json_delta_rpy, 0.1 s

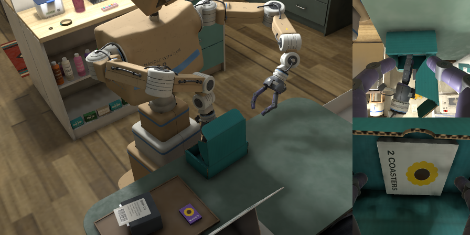R 403 -45 46, 26 -2 -97, 7 100 0, 113, tips 0 -65 146, 0 65 147. L 423 193 129, -5 -72 -69, 100 -7 0, 39, tips 0 28 146, 0 -28 147. Base. Camera 1242 -856 1196, -62 46 -64, 66 75 -9

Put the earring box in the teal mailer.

{"right": {"position": {"x": -13.6, "y": -7.9, "z": 18.2}}}
